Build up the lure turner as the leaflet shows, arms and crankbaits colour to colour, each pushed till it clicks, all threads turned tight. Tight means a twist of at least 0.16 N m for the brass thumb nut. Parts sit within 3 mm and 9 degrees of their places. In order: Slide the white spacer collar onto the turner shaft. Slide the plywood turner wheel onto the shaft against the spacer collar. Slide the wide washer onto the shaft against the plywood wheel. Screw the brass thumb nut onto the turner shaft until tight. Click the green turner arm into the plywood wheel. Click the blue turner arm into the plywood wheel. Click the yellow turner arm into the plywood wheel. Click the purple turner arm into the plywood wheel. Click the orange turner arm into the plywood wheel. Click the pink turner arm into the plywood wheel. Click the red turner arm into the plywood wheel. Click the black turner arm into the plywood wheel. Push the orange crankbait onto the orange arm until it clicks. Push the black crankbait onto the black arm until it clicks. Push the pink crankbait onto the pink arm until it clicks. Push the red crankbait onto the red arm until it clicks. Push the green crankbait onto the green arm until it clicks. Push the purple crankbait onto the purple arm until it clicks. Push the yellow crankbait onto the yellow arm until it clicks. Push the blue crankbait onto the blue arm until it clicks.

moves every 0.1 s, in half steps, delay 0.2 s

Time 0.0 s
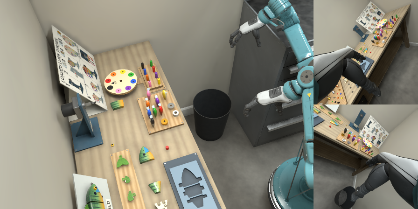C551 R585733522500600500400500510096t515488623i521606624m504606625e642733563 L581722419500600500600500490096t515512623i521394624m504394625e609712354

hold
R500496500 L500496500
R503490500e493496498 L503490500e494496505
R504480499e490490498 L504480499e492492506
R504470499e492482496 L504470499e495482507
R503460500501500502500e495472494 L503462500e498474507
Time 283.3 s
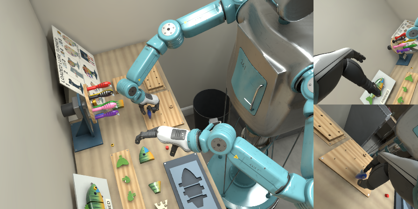C551 R473777467486599496594514530017t516524624i515569626m507543574e503697503 L487702377450586510584551481096t515512623i521394624m504394625e591697331

Rt500504500i501494500
Rt500504500i501494500
Rt500504500i501494500
Rt500504500i500494500
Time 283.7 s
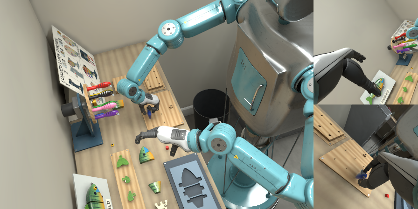C551 R473777467486599496594515530011t515527624i516564626m507543574e503697503 L487703377450586510584551481096t515512623i521394624m504394625e591697331

Rt500504500i500494500
Rt500499500i500498499
Rt500505499i501494498m500500499
Rt501511497i502489496m500500497
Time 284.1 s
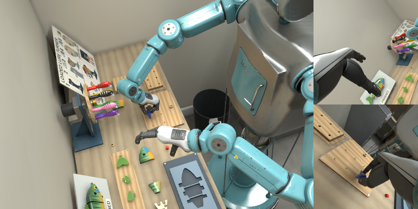C551 R473777467486599496594515530007t515529625i516560626m507543574e503697503 L487702377450586510584551481096t515512623i521394624m504394625e591697331

Rt501515495i502486495
R500498500m500500497
R500484500t501514496i502486495m500500497
R497468500498502501500m500500497
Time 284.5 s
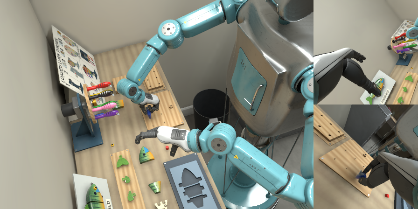C551 R474777467486599496594514530005t515531624i516558625m507543571e503697503 L487703377450586510584551481096t515512623i521394624m504394625e591697331

R494458499495510509500m500500497
R493454498490520516500m500500497
R490448498483528524500
R490448498480532526500m500500497
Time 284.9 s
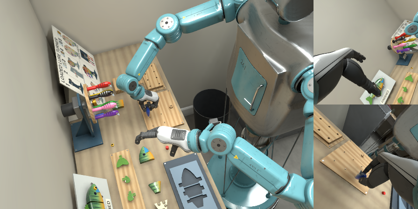C551 R472769467480598494595521523005t515531624i516558625m507544567e500691511 L487703377450586510584551481096t515512623i521394624m504394625e591697331

R490452498476534530500e499456588
R489460496474536531500
R490472498470536530500m500501498
R493482498467536529500
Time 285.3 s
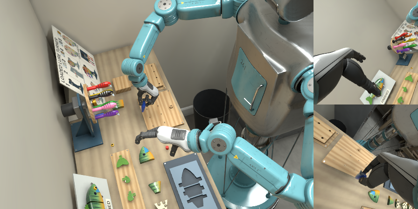C551 R469759466456589486590543495005t515531624i516558625m507544565e500683528 L487703377450586510584551481096t515512623i521394624m504394625e591697331

R493490498464534529500
R492496496464532529500
R492502496463532527500
R493504498461532529500
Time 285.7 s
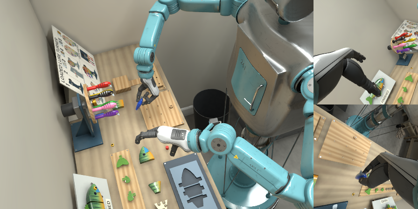C551 R466756465435573480574556462005t515531624i516558625m507545563e504682543 L487702377450586510584551481096t515512623i521394624m504394625e591697331

R493504498460530527500
R493502495457526527500
R491502495455524527500
R491502495456522525500
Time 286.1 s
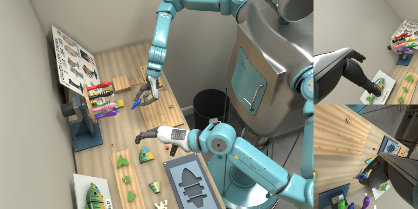C551 R464756464418552478551552432005t515531624i516558625m507545563e510690553 L487702377450586510584551481096t515512623i521394624m504394625e591697331

R493502495462516520500e561598528
R495500494470510517500e571610515
R494502499476510515500e582616503
R491504502477510513500e586612489
